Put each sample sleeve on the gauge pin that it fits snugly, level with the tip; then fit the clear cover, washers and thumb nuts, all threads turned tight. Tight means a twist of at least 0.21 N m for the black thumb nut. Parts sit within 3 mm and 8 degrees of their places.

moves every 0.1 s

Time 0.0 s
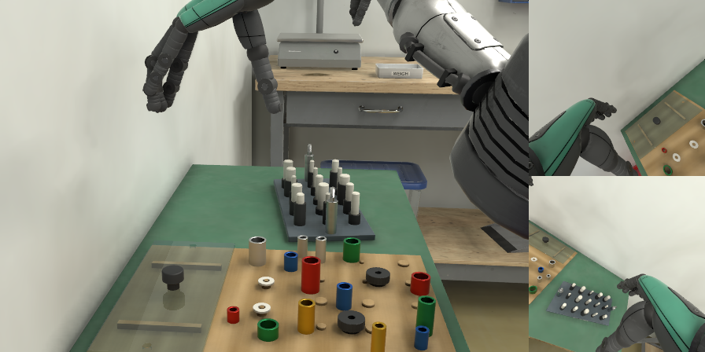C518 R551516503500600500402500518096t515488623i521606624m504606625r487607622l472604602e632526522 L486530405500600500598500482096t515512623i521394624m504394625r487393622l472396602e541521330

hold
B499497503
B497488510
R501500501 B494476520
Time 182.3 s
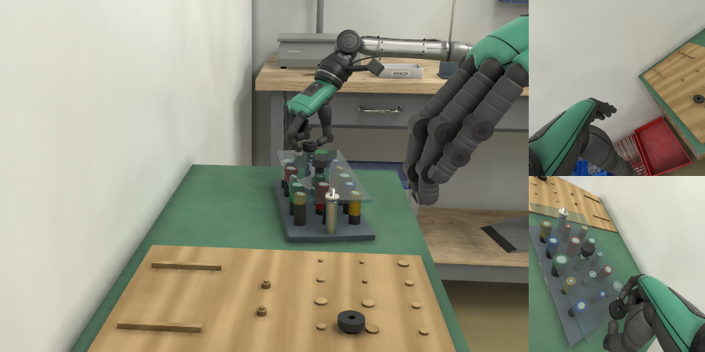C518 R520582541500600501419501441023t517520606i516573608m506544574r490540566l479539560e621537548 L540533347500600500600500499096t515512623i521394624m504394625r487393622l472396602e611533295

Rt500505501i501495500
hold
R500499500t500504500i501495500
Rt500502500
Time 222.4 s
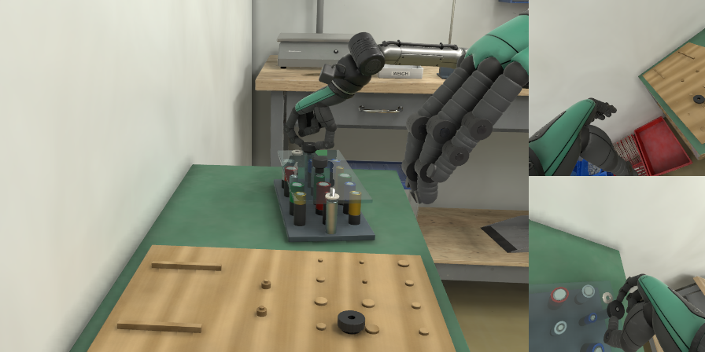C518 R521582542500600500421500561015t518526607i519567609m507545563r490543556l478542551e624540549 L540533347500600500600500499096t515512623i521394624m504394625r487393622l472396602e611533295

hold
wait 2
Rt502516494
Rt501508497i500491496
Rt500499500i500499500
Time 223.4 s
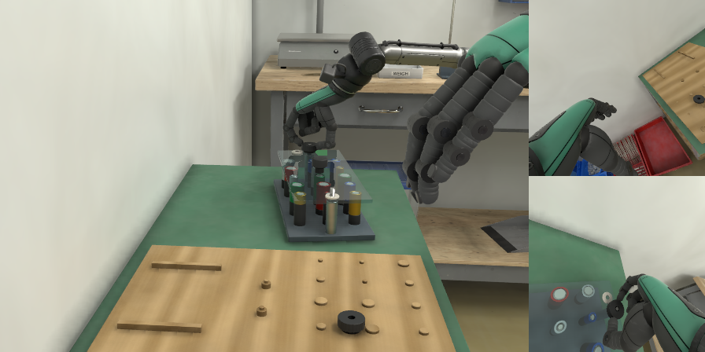C518 R521581542500600500421500561020t518523607i519570608m507545563r490543556l478542551e624540549 L540533347500600500600500499096t515512623i521394624m504394625r487393622l472396602e611533295

Rt499497500i499504499m500499505r500499502l500499501
Ri498503499m500499506r500498506l501498505
Rt499500499i498501499m500500507r500499504l500499504
Rm500500506r500499506l500499503
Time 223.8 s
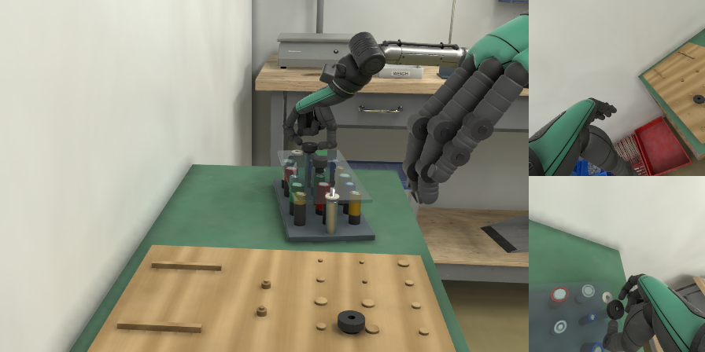C518 R521581542500600500421500561023t517521606i517573608m507544570r490541560l478540555e624540549 L540533347500600500600500499096t515512623i521394624m504394625r487393622l472396602e611533295

R500500499500489500500m500500505r500499505l500500502
R500499498500472500500r500499505
R500499499500461500500r500500502l500500502
R499499500500457500500r500500501
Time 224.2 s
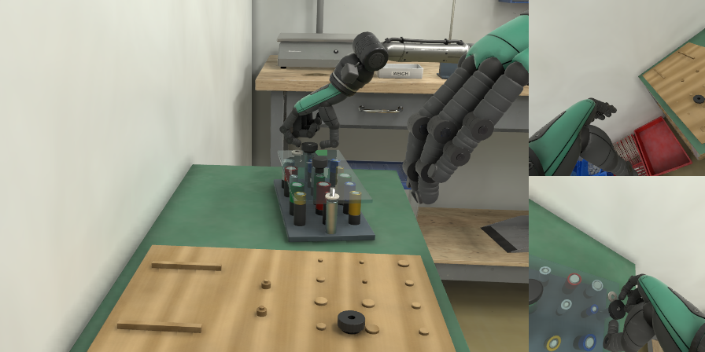C518 R521581541501600500403501523023t517521606i517573608m507544574r490540565l478540557e628537549 L540533347500600500600500499096t515512623i521394624m504394625r487393622l472396602e611533295

R499499501500456500500l500500502
R499500501500457500500m500500501
R499500500499457499500l501499502
R499500500500457499500
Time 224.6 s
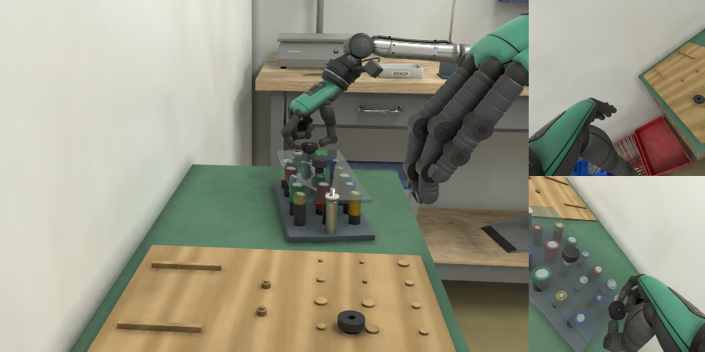C518 R521581541501600500409501460022t517521606i517573608m507544574r490540566l479539559e626539549 L540533347500600500600500499096t515512623i521394624m504394625r487393622l472396602e611533295

R499499500500467500500
hold
R500499500500496500500
hold
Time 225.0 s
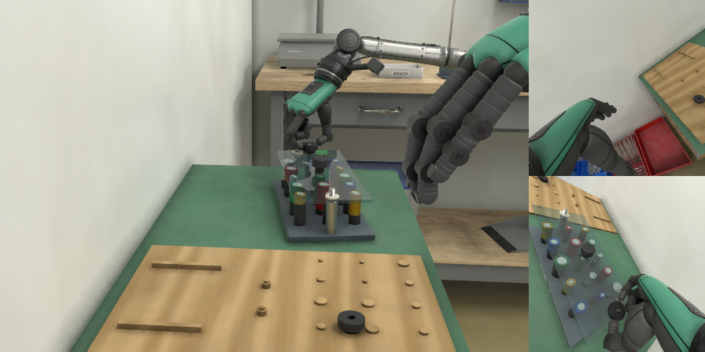C518 R520581541501600500420501440022t517521606i517573608m507544574r490540566l479539560e620541548 L540533347500600500600500499096t515512623i521394624m504394625r487393622l472396602e611533295

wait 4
R500500500
hold
hold
hold
Rt500505500i500495500
hold
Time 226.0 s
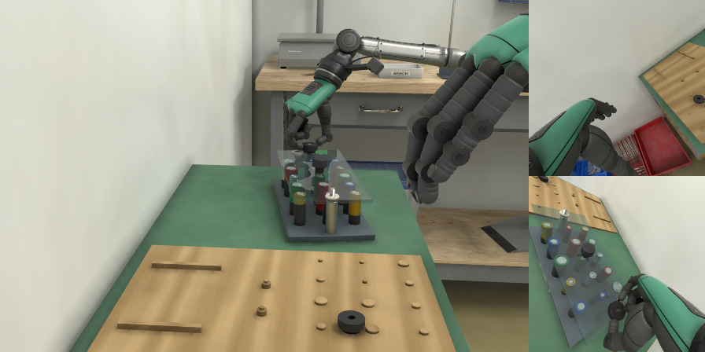C518 R520581541501600500420501441019t517523606i517571608m507544574r490540566l479539560e620541548 L540533347500600500600500499096t515512623i521394624m504394625r487393622l472396602e611533295

Ri500495500
Rt500498500i501495500
Ri500499500
Rt500505498i501494497m500500498r500500499l500501498
Rt501513496i502488494m500500497r500500497l501500497
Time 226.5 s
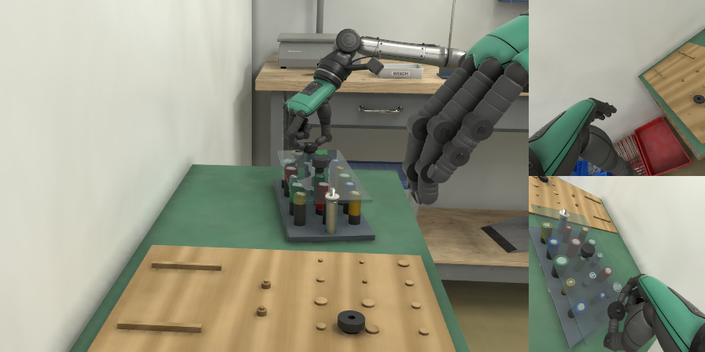C518 R520581541501600500420501441017t517523606i517567607m507544574r490540566l479539559e620542548 L540533347500600500600500499096t515512623i521394624m504394625r487393622l472396602e611533295

Rt501516495i503485493m500500497l501500497
R500500500500505500500m500500497r500500497l501500497
R500500500500513501500t501517494i503483492m500500497r500500497
R501500500500517501500m500500497l500500498
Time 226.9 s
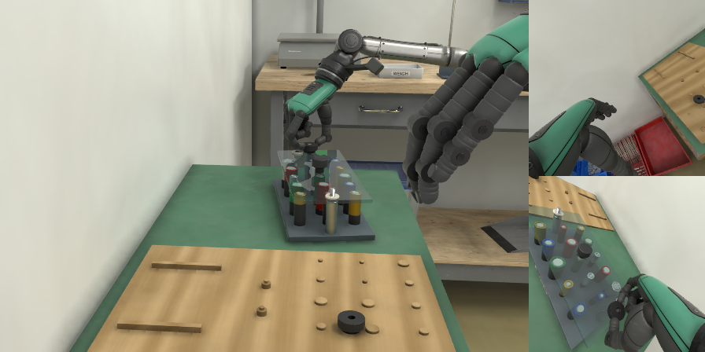C518 R520581541501600500416501445016t517525606i518567608m507544570r491540562l479539556e622541548 L540533347500600500600500499096t515512623i521394624m504394625r487393622l472396602e611533295

R501500500500518501500t502517493m500500497r500500497l500500498
R500500501500519500500m500500497l500500498
R500500501500519500500m500500497r499500497l500501498
R500500500500514501500
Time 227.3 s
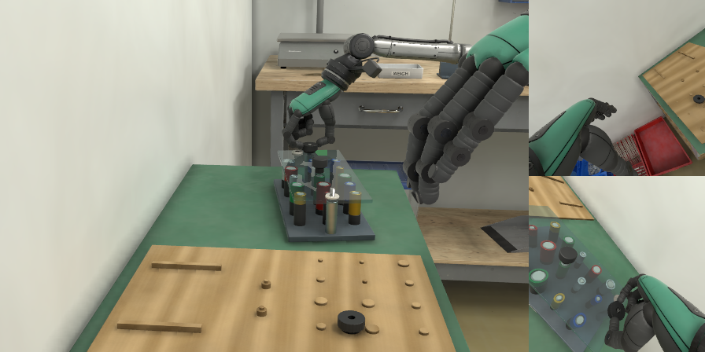C518 R520581541501600500404501473015t517525607i517567608m507544566r491540559l479540553e626538549 L540533347500600500600500499096t515512623i521394624m504394625r487393622l472396602e611533295

Rm500500497r500501498l500501498
hold
hold
R501500500500510500500m500501499r499502499l500501499
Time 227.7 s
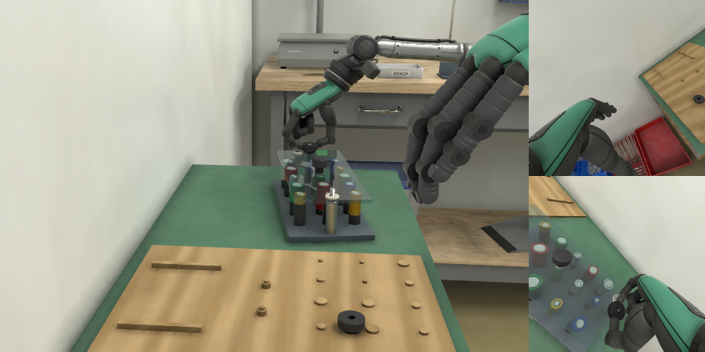C518 R520581541500600500402500479015t517525607i517567608m507544563r491541557l479541551e627538549 L540533347500600500600500499096t515512623i521394624m504394625r487393622l472396602e611533295

R501500500500519500500
R501500500500523501500
R501499500500523501500
R501499500500523501500
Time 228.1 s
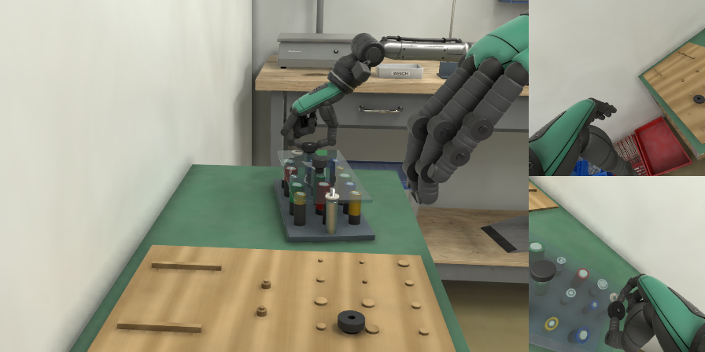C518 R520581541500600500400500510016t517525607i517567608m507545563r490542556l478542551e629537549 L540533347500600500600500499096t515512623i521394624m504394625r487393622l472396602e611533295

R501499500500524500500
R501499500500524500500
R501499499500523501500
R501499499500523501500
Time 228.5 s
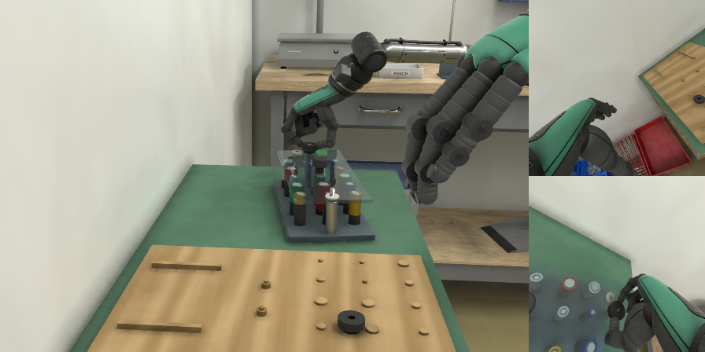C518 R521582541500600500410500543016t517526606i517568608m507545563r490542556l478542551e627538549 L540533347500600500600500499096t515512623i521394624m504394625r487393622l472396602e611533295

R501499499500522500500
R501499499500514500500
hold
hold
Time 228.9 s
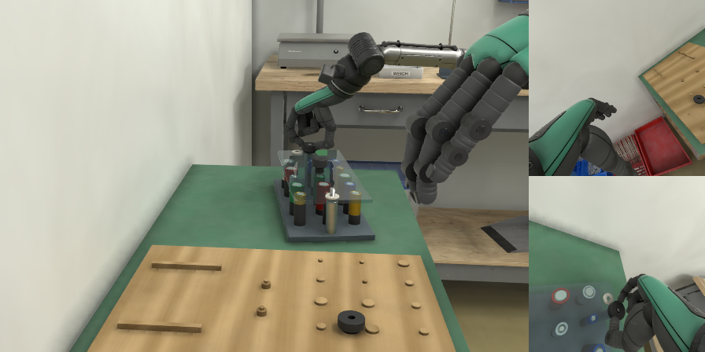C518 R521582541500600500421500561016t517526606i517568608m507545563r490542556l478542551e623540549 L540533347500600500600500499096t515512623i521394624m504394625r487393622l472396602e611533295

Rt502512495i503486493r500501500
Rt501504499i501495498
Rt500499500i500501500r500499500
R501499499t499498500r500499500
Rt499497500i499502500
Rt499497500i499502500
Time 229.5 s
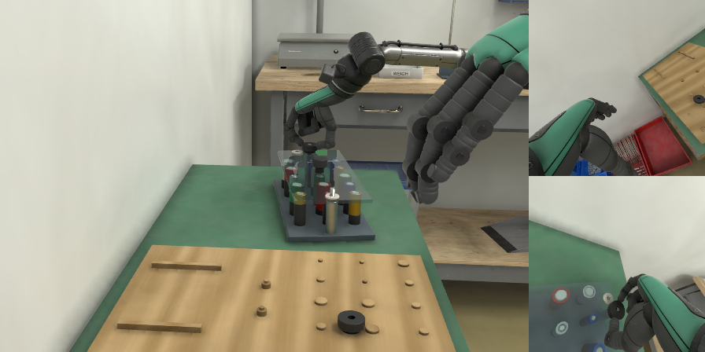C518 R521581541500600500421500561018t517524607i517570609m507545563r490542556l478541551e623540548 L540533347500600500600500499096t515512623i521394624m504394625r487393622l472396602e611533295

Rt500496500i500504500
Rt500498500
Ri500502499m500499503r500499502l500499501
Rm500499506r500497503l500499503
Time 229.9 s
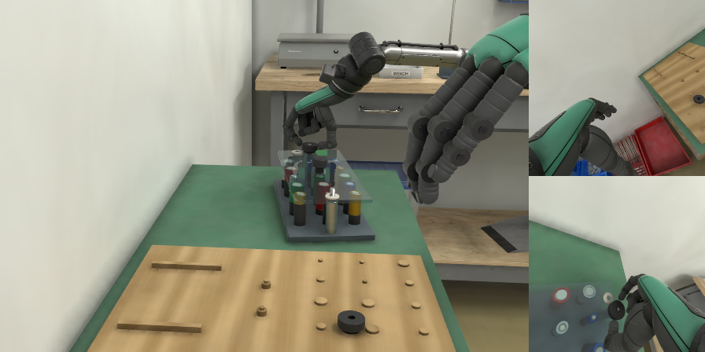C518 R521581541500600500421500561023t516521607i517573609m507545563r490542556l478541551e623540548 L540533347500600500600500499096t515512623i521394624m504394625r487393622l472396602e611533295

R500500500500497500500r500499506l501497504
R500500500500482500500m500500506l501499506
R500500501500466499500m500500506r500500503l500500504
R500500501500459499500r500500502l500500503
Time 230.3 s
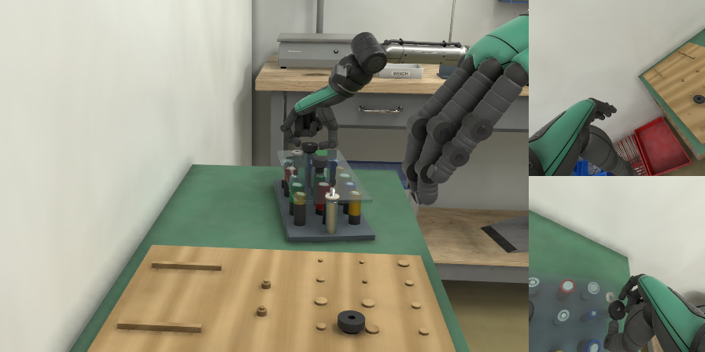C518 R521582541501600500408501539023t516521607i517574608m507543571r490540562l478539557e627538549 L540533347500600500600500499096t515512623i521394624m504394625r487393622l472396602e611533295

R499499501499457500500i500499500r500500502
R499499501499457500500r500500502l501500502
R499499501500457500500r500500502
R499500500500457500500r500500502
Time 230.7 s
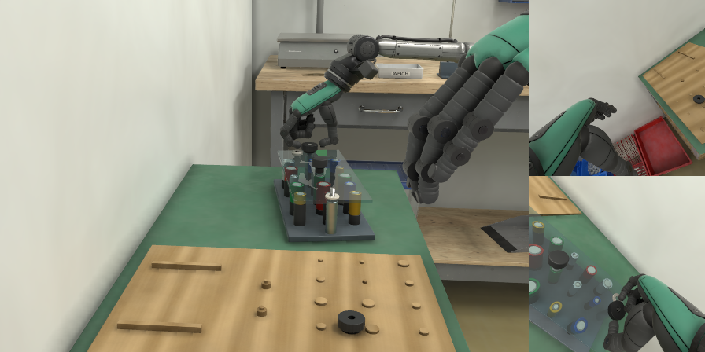C518 R520581541501600501403501477022t516521607i517573608m507544574r490540565l479539559e627538549 L540533347500600500600500499096t515512623i521394624m504394625r487393622l472396602e611533295

R499500500499459500500
R499500500499474500500
R499500499500490500500
hold
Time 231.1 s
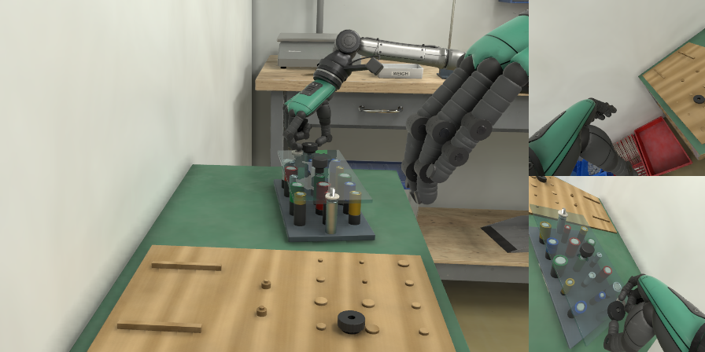C518 R520582541501600500419500441022t516521607i517573608m507544574r490540566l479539559e620542548 L540533347500600500600500499096t515512623i521394624m504394625r487393622l472396602e611533295

R501499500
Rt501503500i501497500
Rt501505500i501495500
Rt501505500i501495500
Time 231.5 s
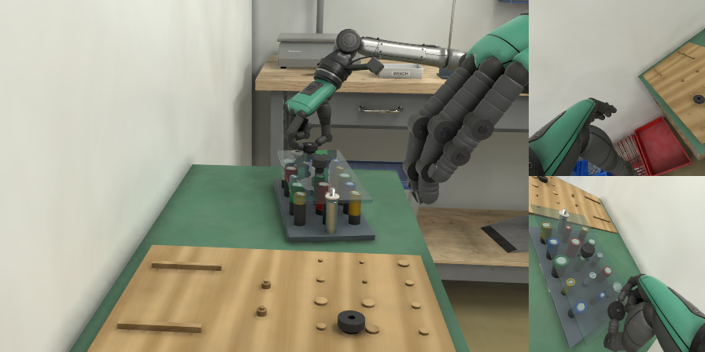C518 R520581541501600500419500441019t517523607i517570608m507544574r490540566l479539559e620542548 L540533347500600500600500499096t515512623i521394624m504394625r487393622l472396602e611533295

Rt500502500i500495500
Rt500498500i500499500
Rt500504498i501494497m500500499r500500499l500500499
Rt501512496i502488494m500500497r500500497l500500497
Rt502517494i503485492
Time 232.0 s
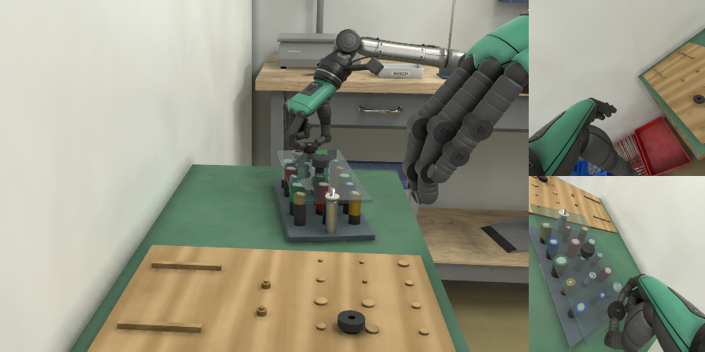C518 R520582541501600500419501441016t517524606i517567607m507544572r490540564l479539558e620542548 L540533347500600500600500499096t515512623i521394624m504394625r487393622l472396602e611533295

R500499500500501501500m500500497r500500497
R500499500500508501500t502517493i503483492m500500497r500500497l501501498
R501499500500515500500m500500497l501501498
R501499500500518500500m500500497r500500497l501501498
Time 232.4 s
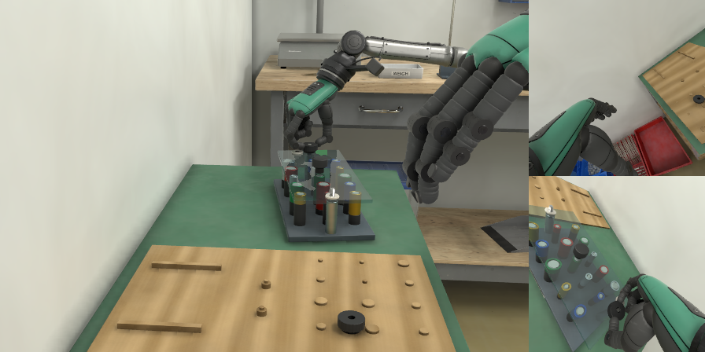C518 R520581541500600500413500450015t517525607i518567608m507544568r490540561l479540555e622541548 L540533347500600500600500499096t515512623i521394624m504394625r487393622l472396602e611533295

R501499500500518501500m500500497r500500497l500500498
R501499500500518501500
R500499500500517500500m500500497r500501498l500500498
R500499500500511500500
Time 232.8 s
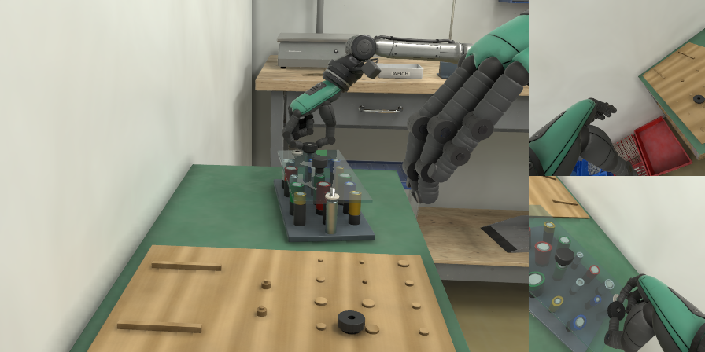C518 R520582541501600500403501477015t517525607i517567608m507544565r490540558l479540553e627538549 L540533347500600500600500499096t515512623i521394624m504394625r487393622l472396602e611533295

hold
Rm500501499r500501499l500501499
hold
R500499500500502500500
R501499500500510500500m500501499r499501499
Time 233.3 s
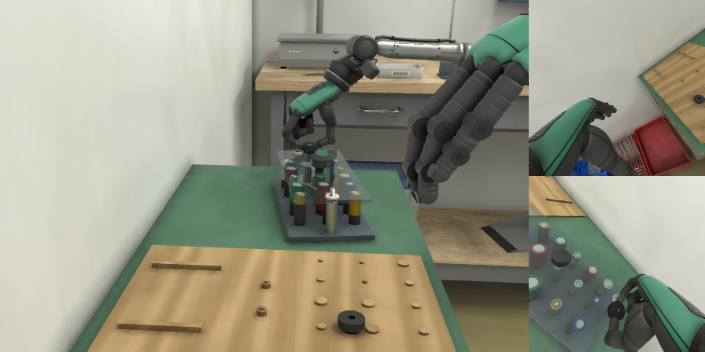C518 R520582541500600500402500480016t517525607i517567608m507545563r490541557l478541552e627538549 L540533347500600500600500499096t515512623i521394624m504394625r487393622l472396602e611533295

R501499500500518501500
R501499500500522501500
R501499499500524500500
R501499499500524500500
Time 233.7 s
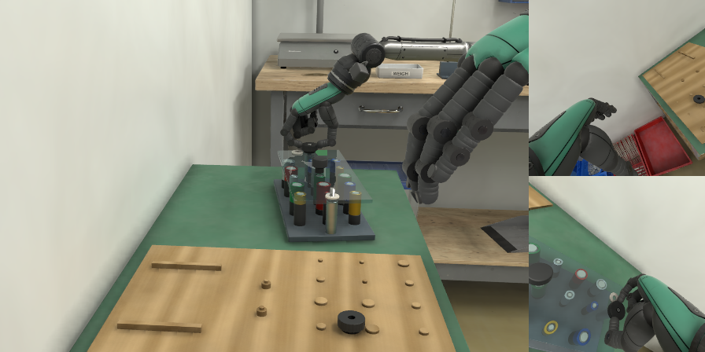C518 R520582541500600500401500515016t517525607i517567608m507545562r490542556l478541551e629536549 L540533347500600500600500499096t515512623i521394624m504394625r487393622l472396602e611533295

R501499499500523501500
R501499499500523501500
R501499499500524500500
R501498499500524500500
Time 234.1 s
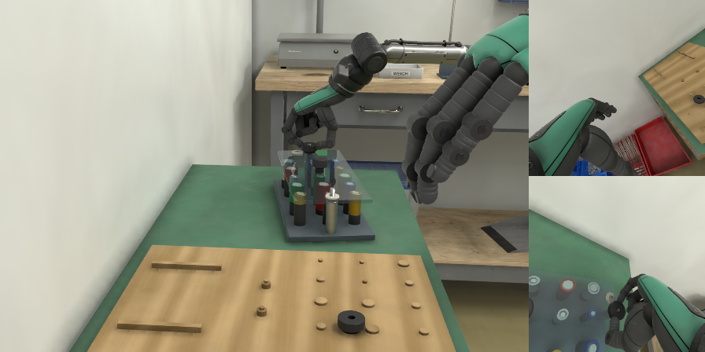C518 R521582541500600500412500547016t516526607i517567608m507545562r490542556l478541551e627538549 L540533347500600500600500499096t515512623i521394624m504394625r487393622l472396602e611533295

R501498499500522500500
R501498499500514500500
hold
hold
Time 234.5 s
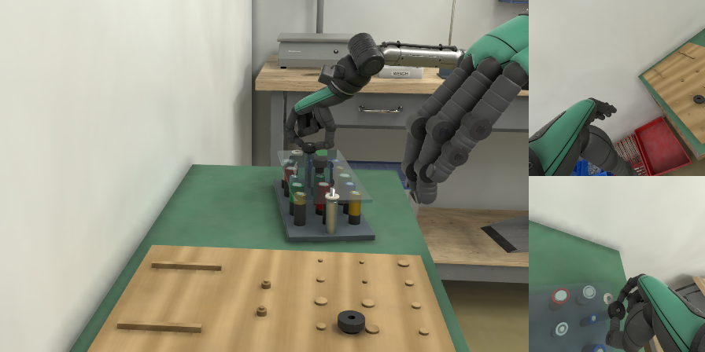C518 R521582541500600500421500561016t516526607i517567608m507545562r490542556l478541551e623540548 L540533347500600500600500499096t515512623i521394624m504394625r487393622l472396602e611533295

R501498500500488500500
R501499500500476500500
R501499499500469499500
R500499499500465499500
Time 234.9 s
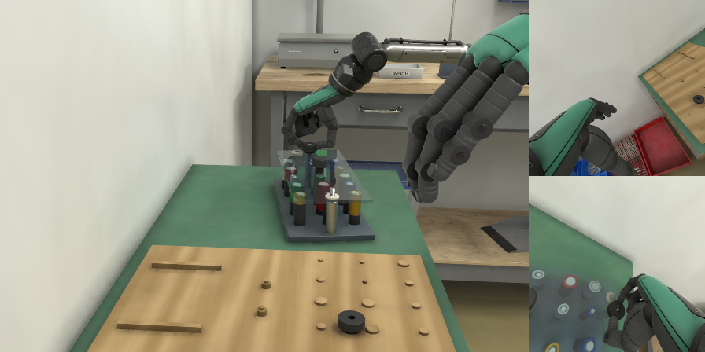C518 R521582541501600500405501530016t519526607i517567608m507545562r490542556l478541551e627537549 L540533347500600500600500499096t515512623i521394624m504394625r487393622l472396602e611533295

R500499499500464500500
R500499499500468500500
R500499499500480500500
hold
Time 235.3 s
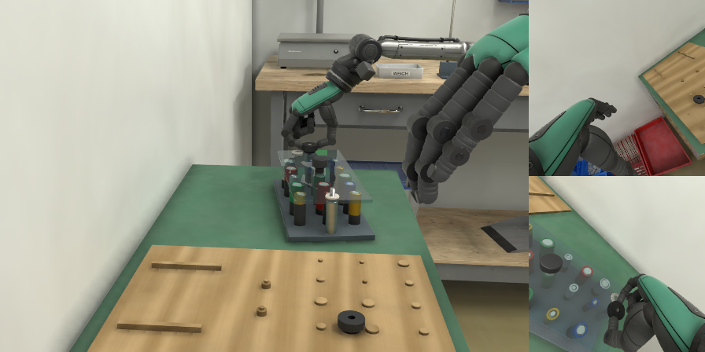C518 R520582541500600500400500493016t518526607i517567608m507545562r490542556l478541551e628537549 L540533347500600500600500499096t515512623i521394624m504394625r487393622l472396602e611533295

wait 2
Rt500509497i502490496
Rt501500500i500499500
Rt500499500i500501500
Rt500498500i500502500
Rt500497500i500502499
Rt500497500i500503499
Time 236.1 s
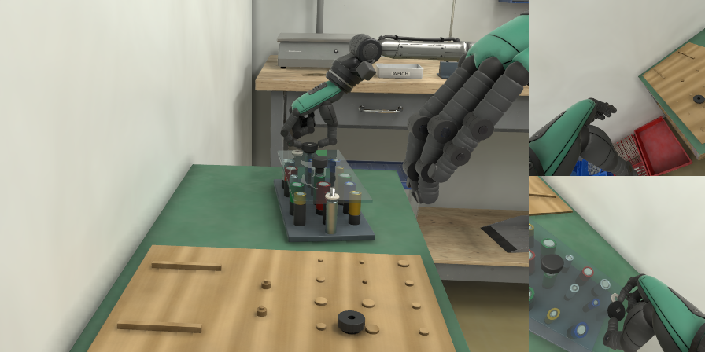C518 R520581541500600500400500493019t518523607i517569608m507545562r490542556l478541551e628537549 L540533347500600500600500499096t515512623i521394624m504394625r487393622l472396602e611533295

Rt499496500i499504500m500499504r500500503l500499502
Rt499498500m500499506r500499504l501497503
Ri500501500r501497504l501498505
Rm500500506r500499505
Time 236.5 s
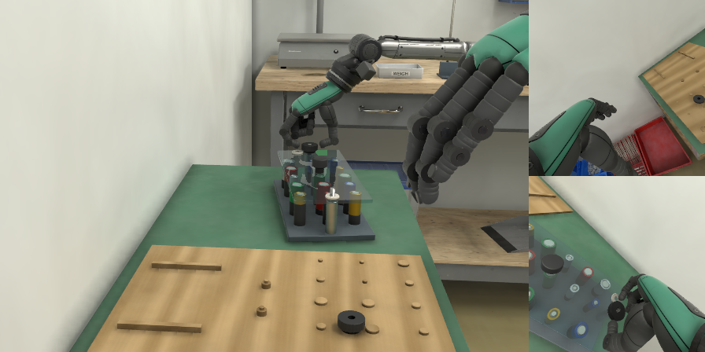C518 R520581541500600500400500493024t517520607i516573608m507544568r490541560l479539555e628537549 L540533347500600500600500499096t515512623i521394624m504394625r487393622l472396602e611533295

R500501504t499501499m500500505r500500504l500500503
R499502512499500499500m500499505r500501503
R505502514r500500502l500500502
R516501510r500500502
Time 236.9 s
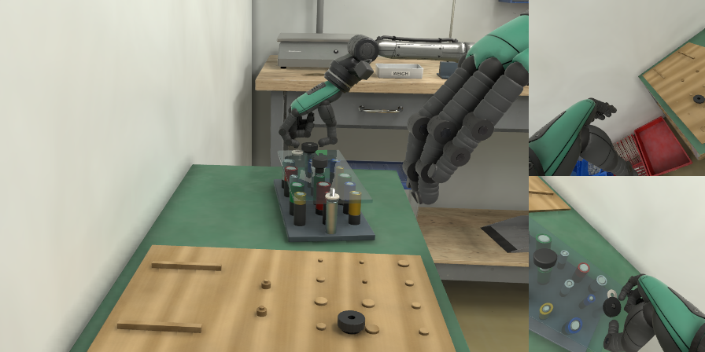C518 R521582545501600499400501493022t516521606i517573608m507543574r490540564l478539558e628537549 L540533347500600500600500499096t515512623i521394624m504394625r487393622l472396602e611533295

R516500502l500500502
R503499492
R495500485
R496500480i501496498
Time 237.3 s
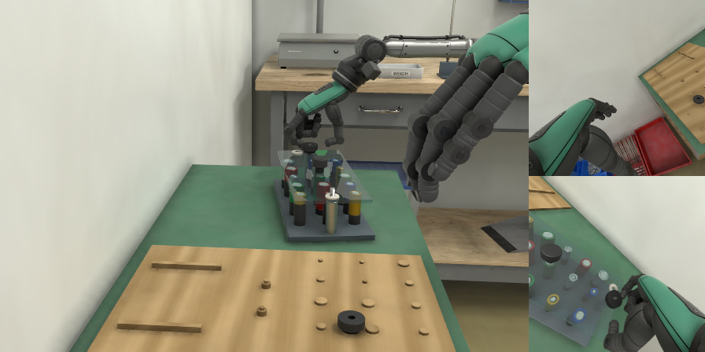C518 R524582545501600500400501494024t516521606i516576609m507543574r490540566l478539560e631534549 L540533347500600500600500499096t515512623i521394624m504394625r487393622l472396602e611533295

R503500480
R511500483i501494498
R500499488i501493498
R474499492i501492498
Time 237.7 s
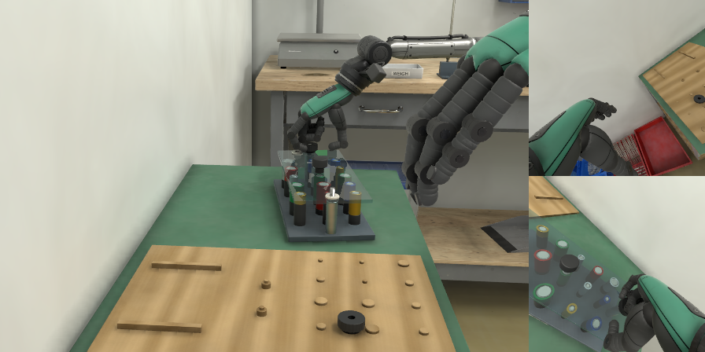C518 R524582537501600500400501493023t516521606i517574607m507543574r490540566l478539560e631534549 L540533347500600500600500499096t515512623i521394624m504394625r487393622l472396602e611533295

R467500498i500496499
R486501507i500501501
R503499514i499503501
R505498519
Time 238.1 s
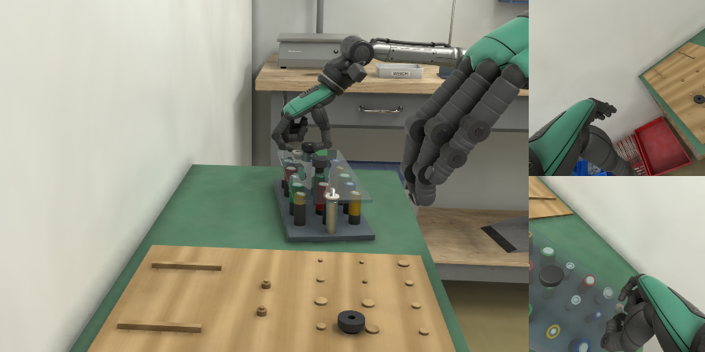C518 R517582538502600499400502493023t521520607i517572607m507543574r490540566l478539560e624540549 L540533347500600500600500499096t515512623i521394624m504394625r487393622l472396602e611533295

R498499521
R489500520
R498502516t492505498
R521502508t493507497
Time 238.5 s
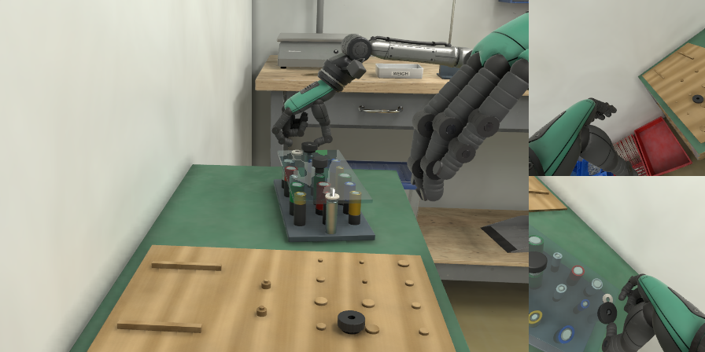C518 R517582545501600499400501493024t516519607i517573607m507543574r490540566l478539560e624540549 L541532348500600500600500499096t515512623i521394624m504394625r487393622l472396602e611533295

R530500500t497504498e532476501
R515497491t501500500
R500498485
R497501481
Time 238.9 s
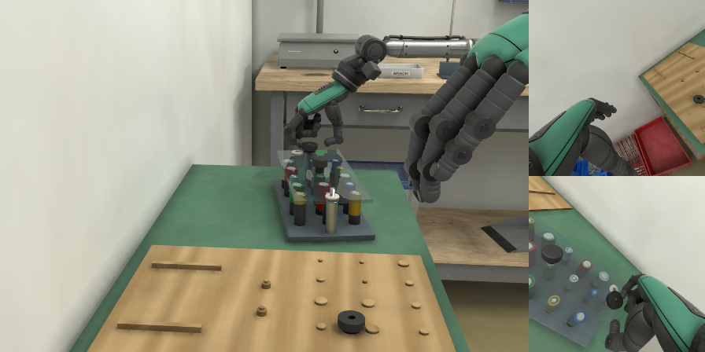C518 R524582544501600500400501493023t515522606i516577609m507543574r490540566l478539560e631535549 L541532347500600500600500499096t515512623i521394624m504394625r487393622l472396602e612533295

R503500481t501499500i501494498
R510499484i501493498
R500499489i501493498
R474499492i501492498
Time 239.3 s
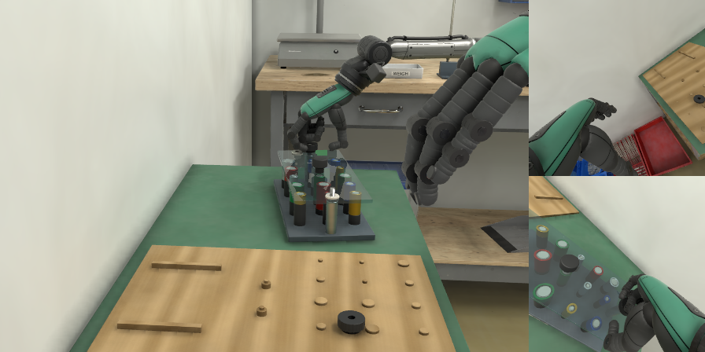C518 R524582537501600500400501493023t516521606i516574608m507543574r490540566l478539560e631534549 L540533347500600500600500499096t515512623i521394624m504394625r487393622l472396602e611533295

R467499498i500496499
R486501507i500501501
R503500515i499503501
R505499519
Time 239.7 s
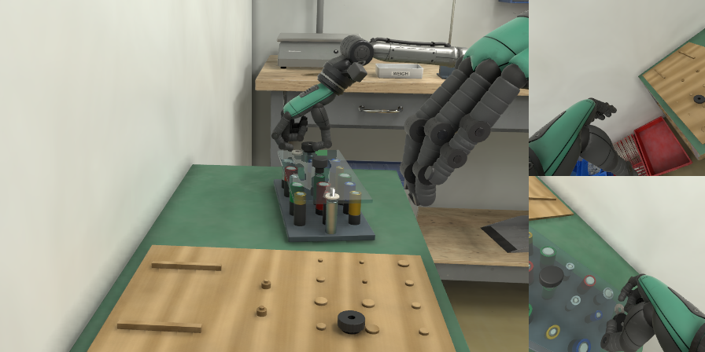C518 R517582538502600499400502493023t521519607i517571607m507543574r490540566l478539560e624540549 L540533347500600500600500499096t515512623i521394624m504394625r487393622l472396602e611533295

R498500521t495502500
R489501520i500501500
R498502516
R522502508t493507497
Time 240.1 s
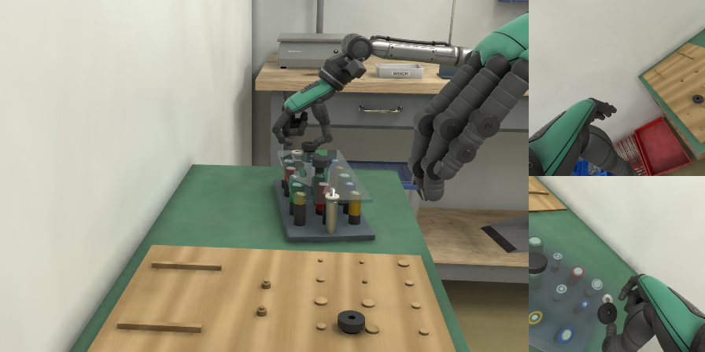C518 R517582545501600499400501493025t517518608i517573608m507543574r490540566l478539560e624540549 L541532348500600500600500499096t515512623i521394624m504394625r487393622l472396602e612533295

R530501500t497505497
R515497491t500501499
R500498486t502499500
R496500482i501496499
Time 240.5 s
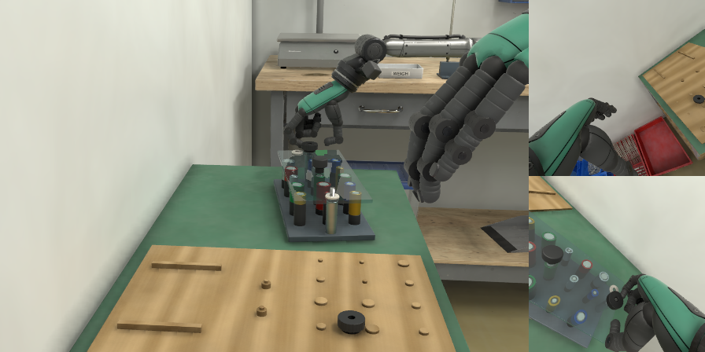C518 R523582543501600499400501493023t515522606i516578609m507543574r490540566l478539560e631534549 L540532347500600500600500499096t515512623i521394624m504394625r487393622l472396602e611533295

R502500482t501499501i501494499
R510499483i501493498
R500499488
R474499493i501493498
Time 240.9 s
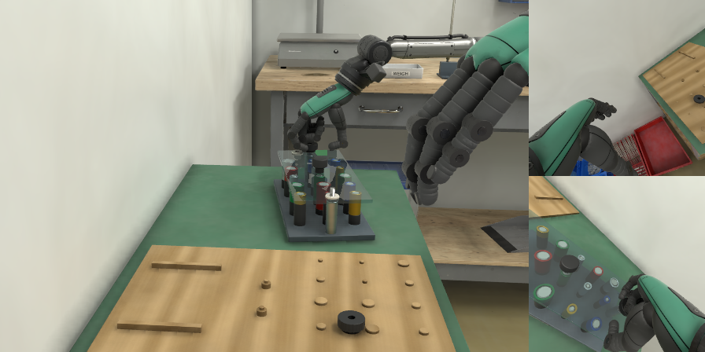C518 R524582537501600500400501493022t516521606i517573608m507543574r490540566l478539560e631534549 L540533347500600500600500499096t515512623i521394624m504394625r487393622l472396602e611533295

R468500499i500497499
R486501507i500501501
R502499514i499503501
R505499519
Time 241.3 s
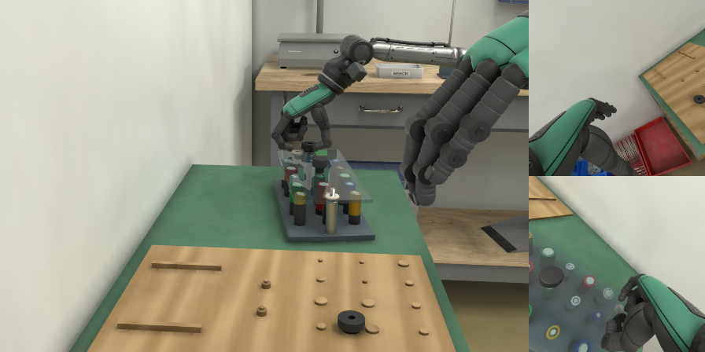C518 R517582538502600499400502493023t521520607i517571608m507543574r490540566l478539560e624540549 L540533347500600500600500499096t515512623i521394624m504394625r487393622l472396602e611533295

R499500521
R490500521
R492501516t492505497
R505502506t492507496
